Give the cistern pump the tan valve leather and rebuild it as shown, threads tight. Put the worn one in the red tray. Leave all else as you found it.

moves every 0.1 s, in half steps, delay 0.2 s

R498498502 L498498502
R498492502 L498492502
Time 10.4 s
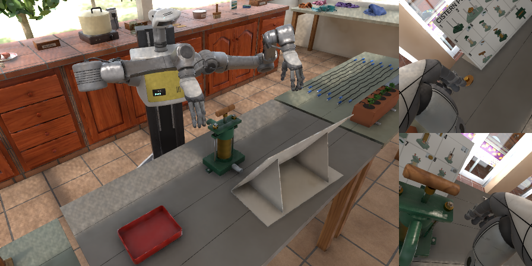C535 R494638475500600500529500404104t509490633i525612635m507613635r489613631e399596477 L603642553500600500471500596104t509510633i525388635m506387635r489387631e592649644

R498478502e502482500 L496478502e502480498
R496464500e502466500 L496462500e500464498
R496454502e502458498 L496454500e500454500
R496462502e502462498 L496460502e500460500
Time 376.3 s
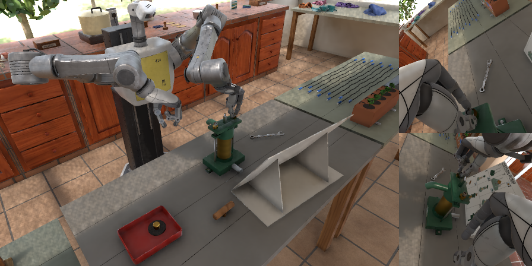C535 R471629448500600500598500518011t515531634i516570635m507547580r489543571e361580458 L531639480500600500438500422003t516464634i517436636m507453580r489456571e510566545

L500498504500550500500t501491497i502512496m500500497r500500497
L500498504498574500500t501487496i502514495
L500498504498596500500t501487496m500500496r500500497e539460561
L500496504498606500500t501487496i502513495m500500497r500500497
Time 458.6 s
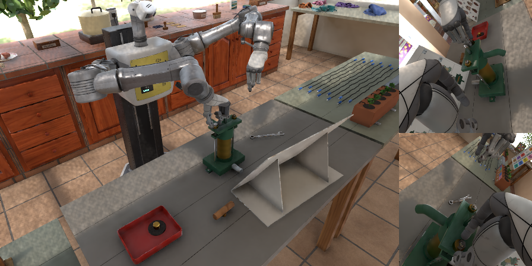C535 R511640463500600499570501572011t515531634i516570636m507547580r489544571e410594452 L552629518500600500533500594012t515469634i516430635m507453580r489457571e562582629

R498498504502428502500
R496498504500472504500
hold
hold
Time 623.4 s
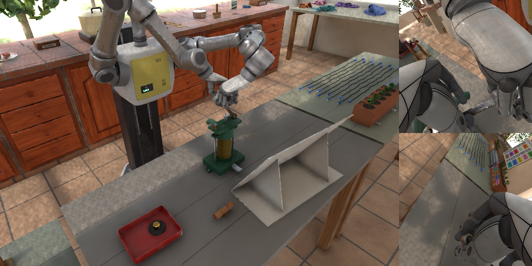C535 R519645516507598484588501547005t517540634i526561636m507561635r489544571e429535512 L524640498490598516594504534009t517467622i518431624m506453580r489457571e559594581

hold
R517498507498502500500 L504498504500510500500
R529498510500506500500 L510498505500518500500
R535498511500508500500 L513500507500522500500
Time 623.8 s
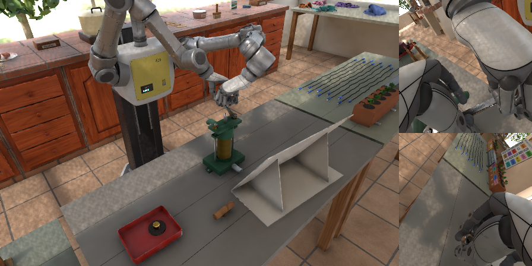C535 R519645516508599485589500546005t517540634i526561636m507561635r489544571e430535515 L524640498490598517594504533009t517467622i518431624m506453580r489457571e559594581

R533498510500508500500 L512500505500520500500
R523496506 L508500503502514500500
hold
Rt502510498 L498498500
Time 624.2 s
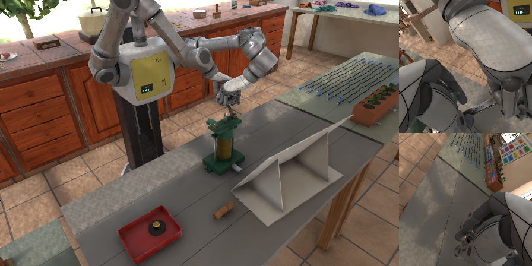C535 R524645517507599484591500542005t517540634i526561636m507561635r489544571e434536518 L527640499492598517598504520009t517467622i518431624m506453580r489457571e558596577

hold
hold
hold
Rt502511497 L500500500
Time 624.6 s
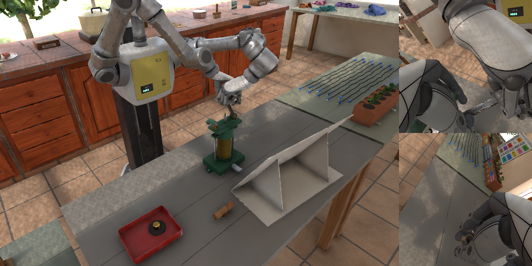C535 R525645517507599484591500541006t517539635i526561636m507561635r489544571e435536519 L527640499493598519598504517009t517467622i518431624m506453580r489457571e557596576

hold
hold
Rt502511496
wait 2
R498498502 L496498500498494500500
R492498501500496500500 L494498500498492500500
R486498499 L494498500500494500500
R484498499 L496500500
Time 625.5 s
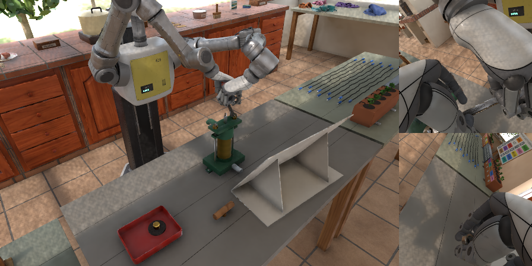C535 R525645517507599484591500541004t517541634i526561636m507561635r489544571e434536520 L527640498493598518598504518009t517467622i518431624m506453580r489457571e557596576

R486496501t501506499 L496502502
R488496503t500503500 L496506504
R490498505t500500501 L496510504
Rt500499500 L496510502e498500498
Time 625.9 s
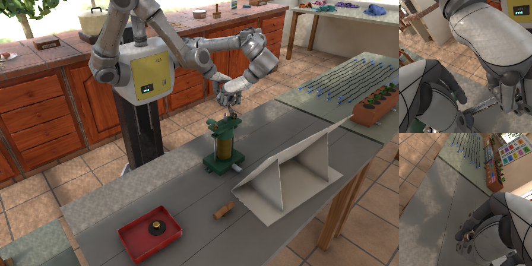C535 R523645517507599485591500542000t518547632i526561636m507561635r489544571e433535519 L527641498492598518598504521009t517467622i518431624m506453580r489457571e558596577

R496500502t500497500 L496506500e498500498
Rt499497500 L496500500
Rt499496501
Rt499497501
